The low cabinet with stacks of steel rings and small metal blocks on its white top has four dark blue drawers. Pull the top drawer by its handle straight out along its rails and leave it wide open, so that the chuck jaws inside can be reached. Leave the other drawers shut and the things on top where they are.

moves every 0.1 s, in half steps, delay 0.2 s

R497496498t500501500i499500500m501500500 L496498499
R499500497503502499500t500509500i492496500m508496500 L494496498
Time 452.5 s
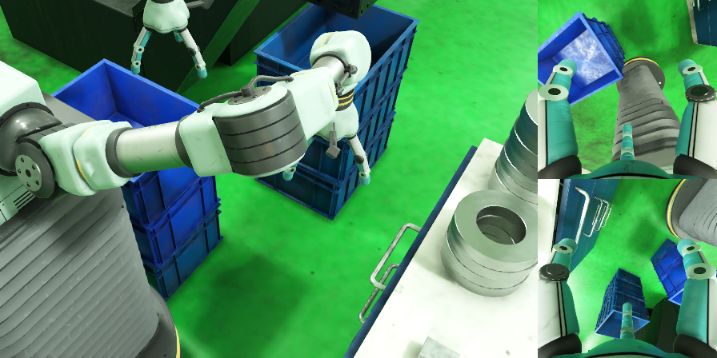C549 R530687428500600500417500556142t500418647i571541647m429541647e498610367 L450678494500600500583500445142t500582647i571459647m429459647e384623520

R502506497508506498500t500512500i490494500m510494500 L491494496
R509516494516514494500t500511500i491494500m509494500 L484492492
R514524490523520491500t500508499i491495499m509495499 L479490488
R519532486528526490500t500506500i491495500m509495500 L474488485
R522538489531528490500t500505500i491495500m509495500 L471486483
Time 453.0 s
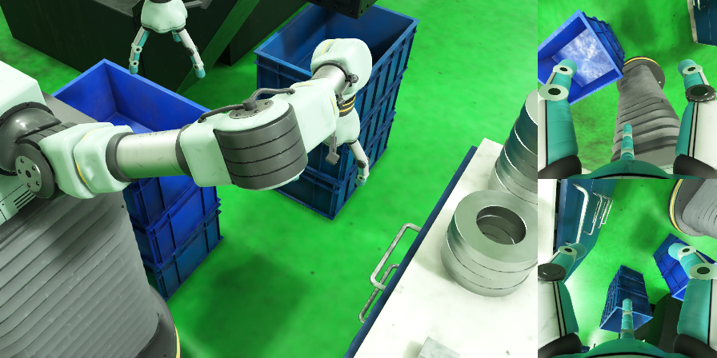C549 R532690427503600508421497561119t500432647i558534647m442534647e499615361 L448678493500600500583500445142t500582647i571459647m429459647e383623521

R525546488531532487500t500506500i490494500m510494500 L465484481
R528552490529534486500t500507500i490494500m510494500 L460482480
R532564492523534484500t500508500i490494500m510494500 L457480478
R538576494515534481500t500508500i490494500m510494500 L454478476
R534576496502528479500t500508500i490494500m510494500e515582503 L455480477
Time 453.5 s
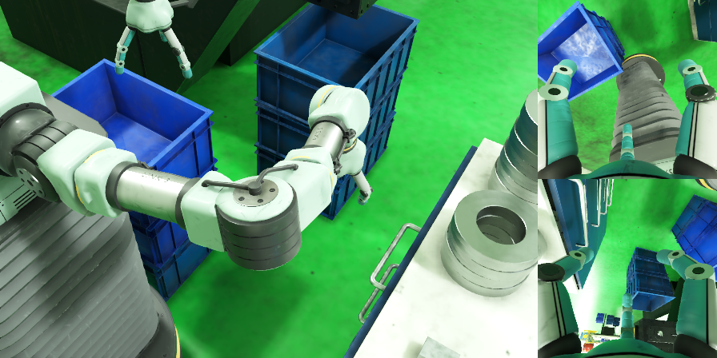C549 R539701425516595528437488577090t500442647i544525647m456525647e498633347 L441675489500600500583500445142t500582647i571459647m429459647e379621523

R529564496491520482500t500508500i490494500m510494500e517626507 L462484481e491494503
R523550498481512485500t500508500i489494500m511494500e517660518 L470486484
R520544499476508486500t500511500i495497500m505497500 L472486484
R517542504470502484500t500512500i495497500m505497500 L469484481
R513542506462496484500t500512500 L465484481
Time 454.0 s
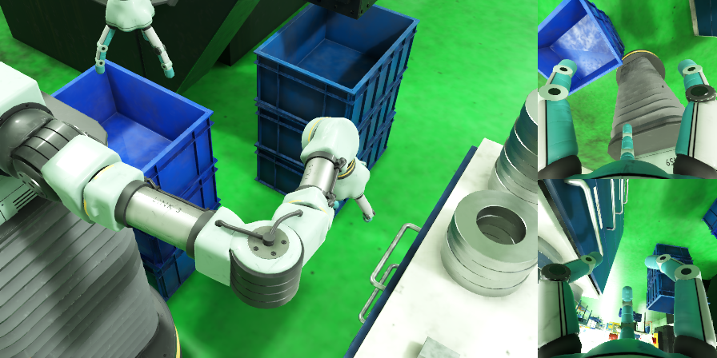C549 R547716425532593519448501585059t500456647i530517647m470517647e501658349 L433671484500600500583500445142t500582647i571459647m429459647e375619525

R512536508458492484500t500504499i492495498m508495498 L462484481
R510530510458490484500t500501500i499500500m501500500e522530571 L465486484
R509522508464492485500t500503500e523496559 L471488485
R507518504469492489500e522472546 L479490488
R504514501473492489500e521460543 L481490489
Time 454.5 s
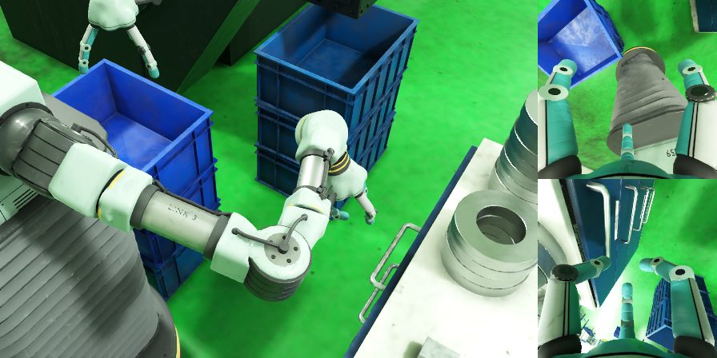C549 R550724426542590494446531578047t500465647i526515647m474515647e505670362 L426668481500600500583500445142t500582647i571459647m429459647e373617526

R506516499473492489500e520458545 L482490490
R506516499473490489500e517462546 L482492490
R506516499473490489500e517462553 L484492492
R504518501469488489500e516464562 L484492492
R508520498468488486500e516460569 L486492493
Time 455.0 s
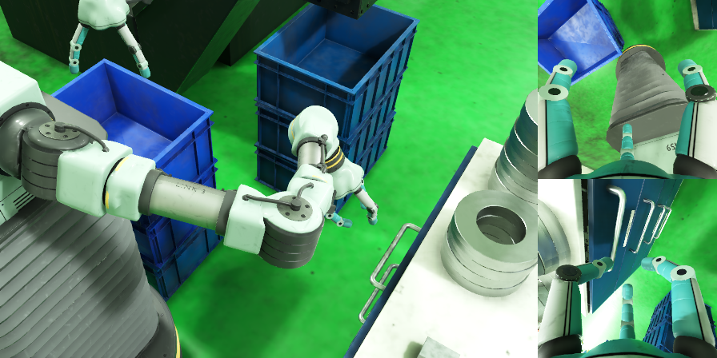C549 R552728426550584479444550566047t500468647i527516647m473516647e509661372 L423667479500600500583500445142t500582647i571459647m429459647e371616526

R508522498467488485500e514464579 L486492493
R513524495465488484500e510470584 L487496494
R514524493467488485500e507480579 L489494495
R518524491473488486500e503492567
R518524488481490489500e501502549
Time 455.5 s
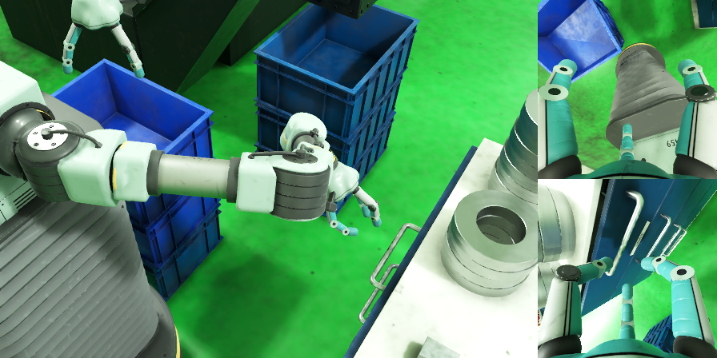C549 R556734425563569464446572543047t500468647i527516647m473516647e512654387 L420666477500600500583500445142t500582647i571459647m429459647e371616526

R519520486487494494500
R515516488492496497500
hold
hold
hold
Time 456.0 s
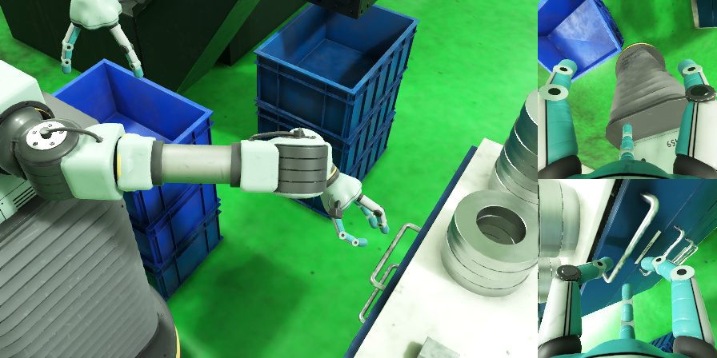C549 R560738423567563461447577535047t500468647i527516647m473516647e512654393 L420666477500600500583500445142t500582647i571459647m429459647e371616526

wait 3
R496494499 L495496497
R494492498
L494496498
hold
hold
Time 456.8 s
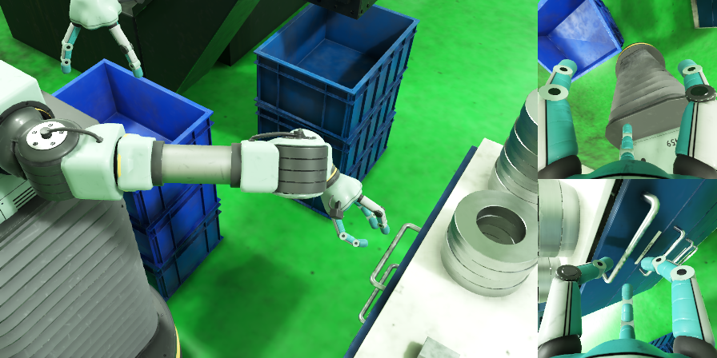C549 R559737423567563461447577535047t500468647i527516647m473516647e512654393 L420666477500600500583500445142t500582647i571459647m429459647e371615526

hold
R508506496
R516514491
R527526485
R534532482
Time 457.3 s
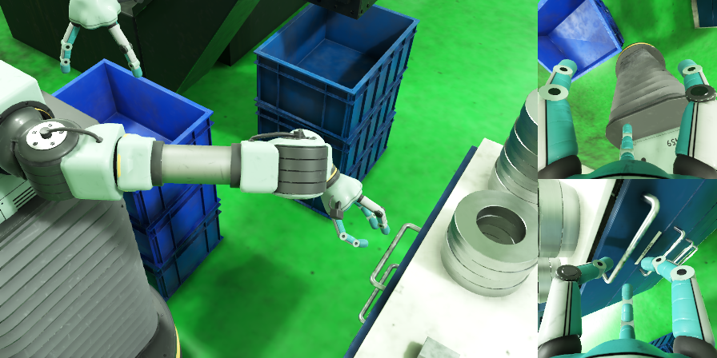C549 R561739422567563461447577535047t500468647i527516647m473516647e512655393 L420666477500600500583500445142t500582647i571459647m429459647e370615526

R536534479
R532530481
R525522485
R517514490
R508506491
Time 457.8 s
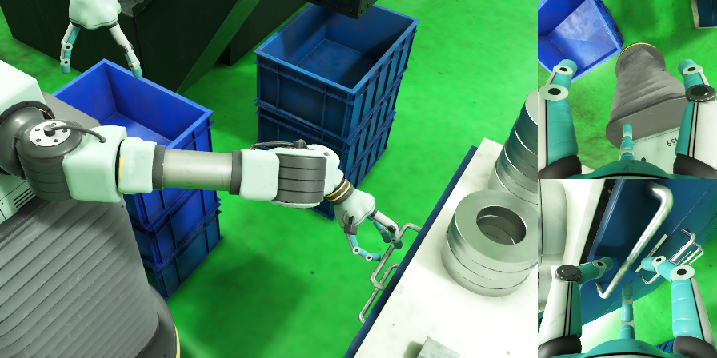C549 R569747419567563461447577535047t500468647i527516647m473516647e512661393 L420666477500600500583500445142t500582647i571459647m429459647e370615526

hold
hold
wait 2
Rt500508500i492495500m508495500
Rt500512500i489493500m511493500
Rt500512500i489493500m511493500
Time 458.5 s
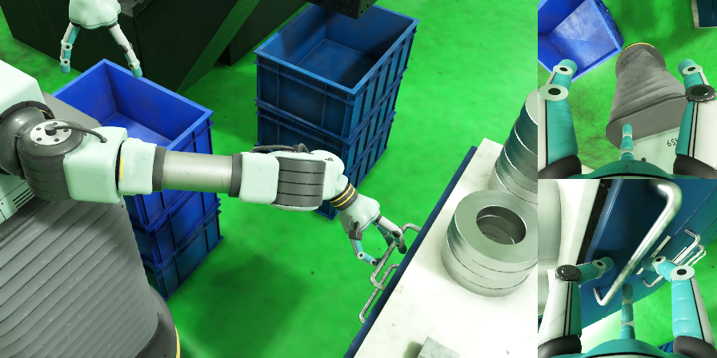C549 R570748418567563461447577535046t500469647i527516647m473516647e511662393 L420666477500600500583500445142t500582647i571459647m429459647e370615526

Rt500512500i489494500m511494500
Rt500504498i494496497m506496497
Rt500514493i482489489m518489489
Rt500522487i473484479m527484479
Rt500529481i469482472m531482472
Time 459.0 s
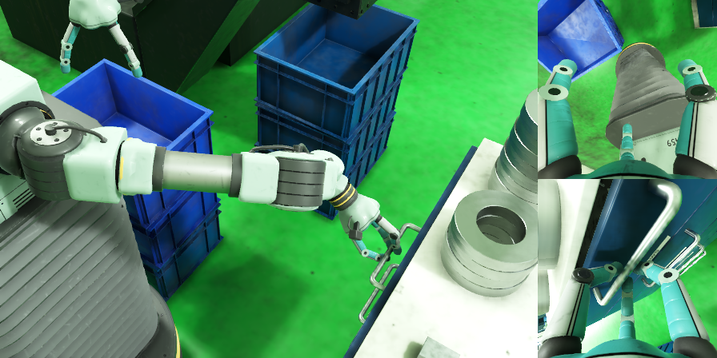C549 R570748418567563461447577535013t500484646i512507646m488506646e511662393 L420666477500600500583500445142t500582647i571459647m429459647e370615526

R487494508t500526482i473484475m527484475
R472492517t500524484i474485477m526485477
R452492532t500522486i475486478m525486478
R430492547t500522486i476487479
R408492561t500522486i476487479m524487479e499494552
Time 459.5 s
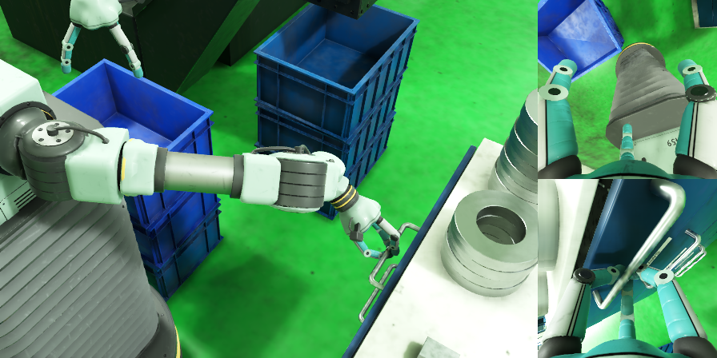C549 R569748418567563461447577535000t500489643i505502642m495503642e511662393 L420666477500600500583500445142t500582647i571459647m429459647e370615526

R393492572t500521487i477488481m523487481e496494567 L496498499
R385492577t500520488i478488482e493496575
R382492577t500519488i479488482m522488482e488502581
R382492577t500518489i479488483m521488483e484502588 L497498498
R382492577i480489484
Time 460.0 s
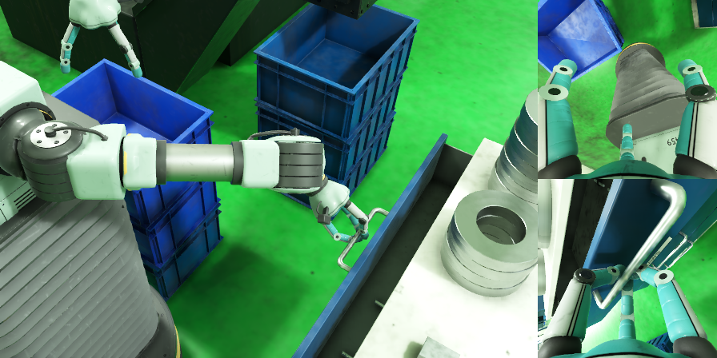C549 R550748431567563461447577535000t500490644i505502642m495503642e511661406 L420666477500600500583500445142t500582647i571459647m429459647e370616526

R381492579t500517490m520488485
R381494579i481489485m519489485
R380494581
R381494579t500516491i482490486m519489486
R382494577i482490487m518490487
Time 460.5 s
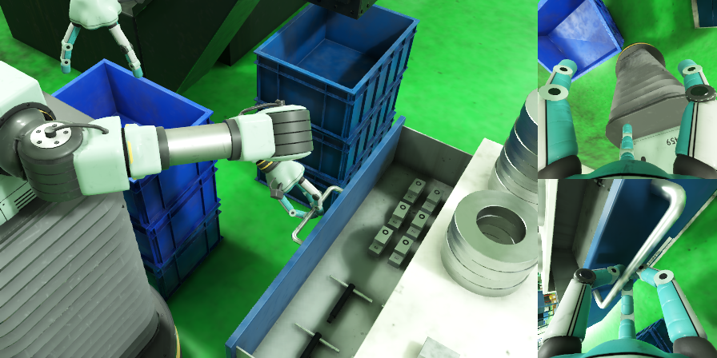C549 R526748447567563461447577535000t500490644i505502642m495503643e505662426 L420666477500600500583500445142t500582647i571459647m429459647e370615526

R385494577i483491487m517490487
R394494571t500515491
R407494563t500515492i484491488m516491488e441506583
R426494549t500514492i484492489m515491489e447498571
R444494537t500513493i485492489
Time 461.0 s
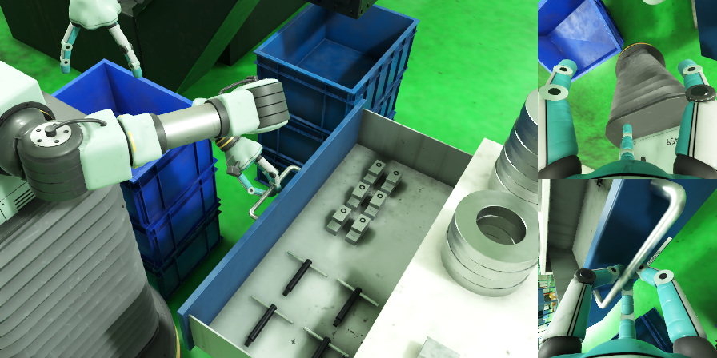C549 R502748463567563461447577535000t500490644i505503643m495503643e494665445 L420666477500600500583500445142t500582647i571459647m429459647e371615526

R463494523i485492490m514492490
R479494513t500512494i486492491
Rt500511494i486493491m513492491
Ri487493491
Rt500510495i488493492m512493492
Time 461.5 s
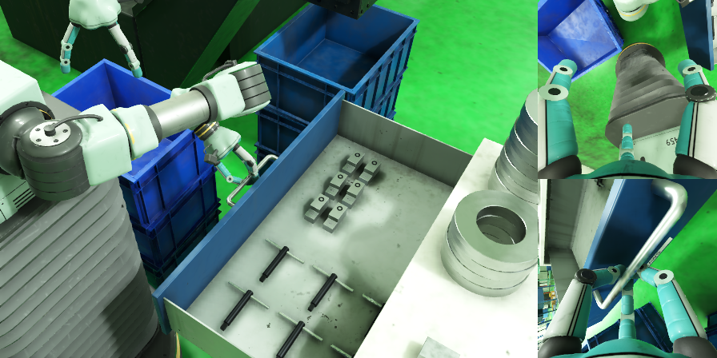C549 R493748469567563461447577535000t500490644i506503643m495503643e488665452 L420666477500600500583500445142t500582647i571459647m429459647e371615526

Rt500509495i489494493m511493493
R492492504t500506497i492496495m508495495
R487486505t500493500i506504500m494503500
R481478511t500478502i521513503m478512503
R473472515t500477502i526515503m473514503
R470468516t500479501i525513502m474513502
R468466515t500490500i513507500m487507500
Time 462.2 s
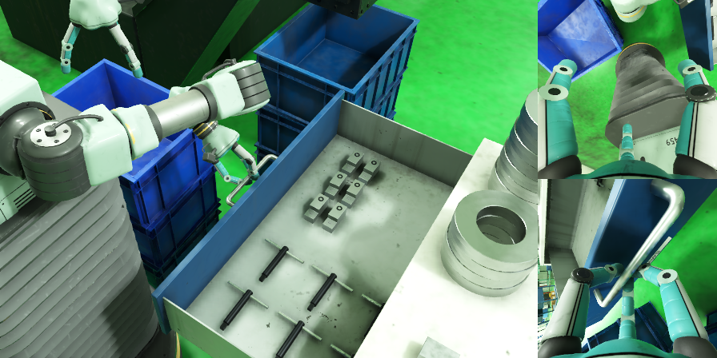C549 R491746470567563461447577535026t500476646i517511645m483511645e487663453 L420666477500600500583500445142t500582647i571459647m429459647e371615526

R469460518i504502500m496502500 L498498499
R466456518
R463450519
R459446521m501500500
R463446519
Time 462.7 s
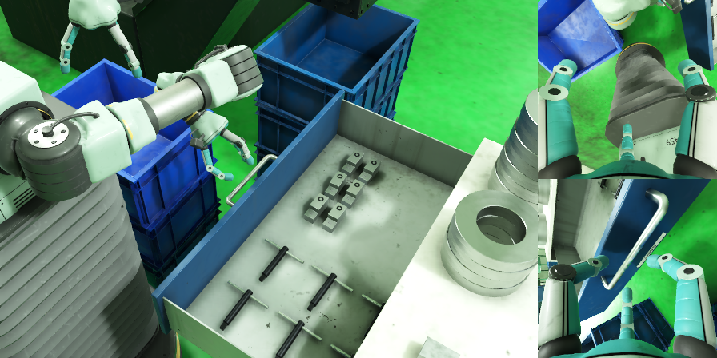C549 R484738474567563461447577535061t500462646i533519646m466519647e483657458 L420666477500600500583500445142t500582647i571459647m429459647e371615526

R470452516
R480466508
R488480504
hold
hold
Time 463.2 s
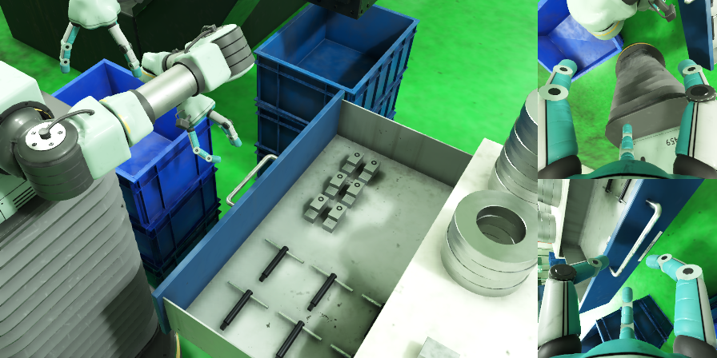C549 R478729478567563461447577535061t500462646i533519647m467519647e480651461 L420666477500600500583500445142t500582647i571459647m429459647e371615526

hold
hold
hold
R501500498
hold
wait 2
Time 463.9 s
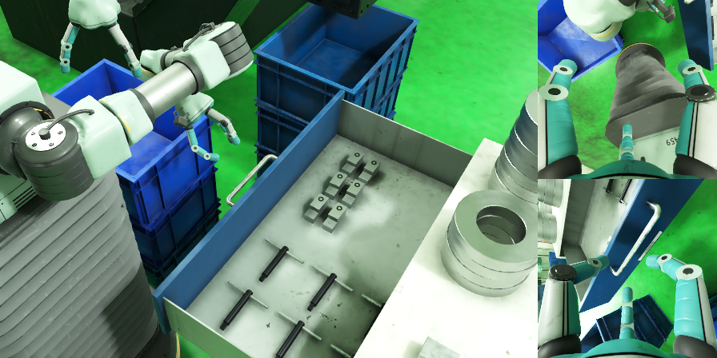C549 R478729478567563461447577535061t500462646i533519647m467519647e480651461 L420666477500600500583500445142t500582647i571459647m429459647e371615526

hold
hold
hold
hold
hold
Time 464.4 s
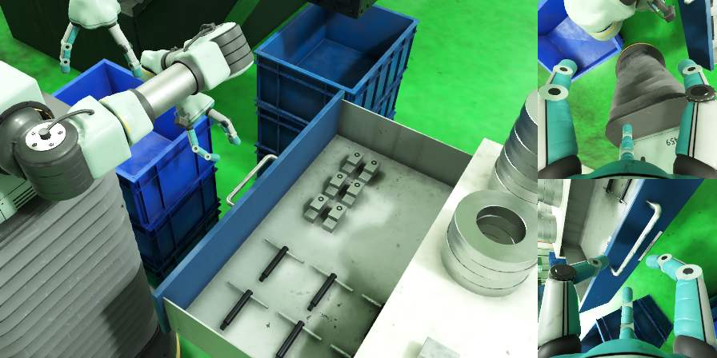C549 R478729478567563461447577535061t500462646i533519647m467519647e480651461 L420666477500600500583500445142t500582647i571459647m429459647e371615526

hold
hold
